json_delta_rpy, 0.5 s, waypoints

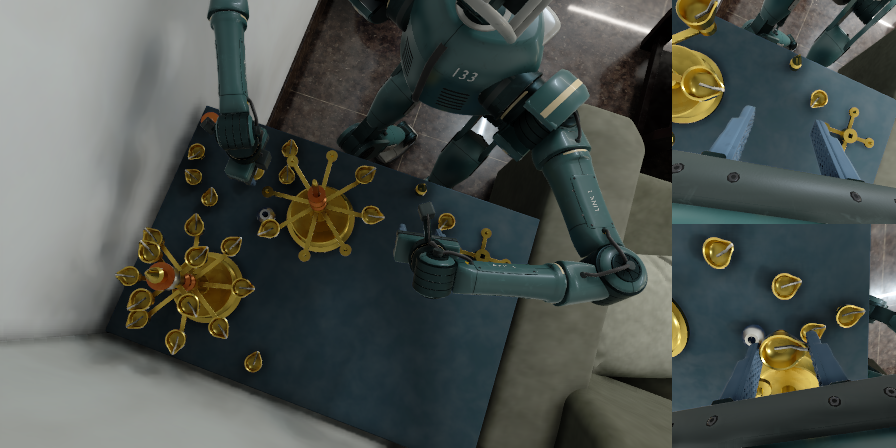R 514 -132 151, 1 0 -100, -88 -47 -1, 48. L 360 218 212, -38 -31 -87, -63 78 0, 62. Base. Camera 596 225 1120, -13 -15 -98, -74 68 0

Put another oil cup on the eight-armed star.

{"right": {"position": {"x": -102.0, "y": 38.9, "z": 67.1}, "rotation": {"roll": 0.0, "pitch": 0.5, "yaw": 3.5}, "grip": 0.35}, "left": {"position": {"x": -61.8, "y": 98.1, "z": -57.4}, "rotation": {"roll": -7.1, "pitch": 8.6, "yaw": 19.4}, "grip": 0.44}, "base": {"forward": -0.2, "left": -0.2, "turn_left": 0.0}}
